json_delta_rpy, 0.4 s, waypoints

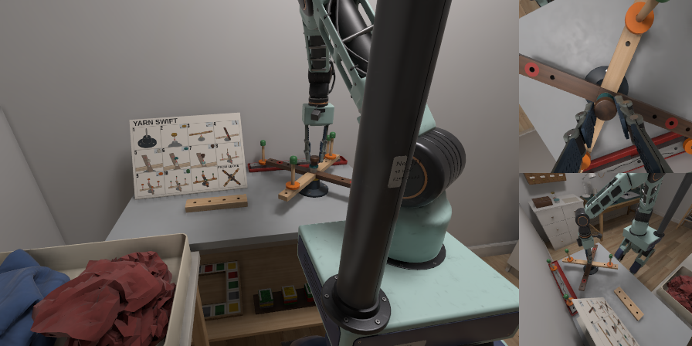R 516 -14 138, 0 0 -100, 15 99 0, 33. Base. Camera -299 287 487, 89 -11 -44, -14 -99 -3

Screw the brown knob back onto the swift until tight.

{"arm": {"position": {"x": 0.8, "y": -1.9, "z": 0.6}, "rotation": {"roll": -0.3, "pitch": -0.1, "yaw": 41.5}, "grip": 0.33}}
